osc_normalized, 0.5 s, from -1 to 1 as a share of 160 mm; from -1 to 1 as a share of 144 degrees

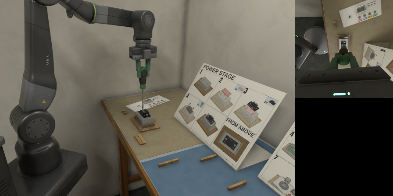R 420 -284 238, 0 0 -100, 71 -71 0, 31. Camera -439 -569 518, 88 27 -40, 30 -95 1

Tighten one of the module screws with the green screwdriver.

[0.005, -0.007, -0.057, 0.002, 0.001, 0.094, 0.61]
